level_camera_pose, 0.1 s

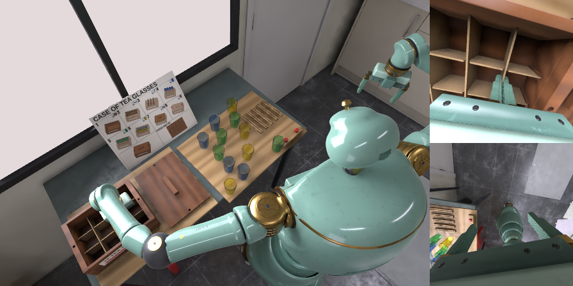R 584 749 659, -1 100 1, 89 1 -46, 110. L -411 999 282, -1 100 1, 77 0 64, 2. Base. Camera 1066, -4 85 52, 100 5 0
R646687415499600501589501454110 L397750320499600501577500564002 B500500500

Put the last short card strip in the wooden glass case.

L397750321499600501577500564000
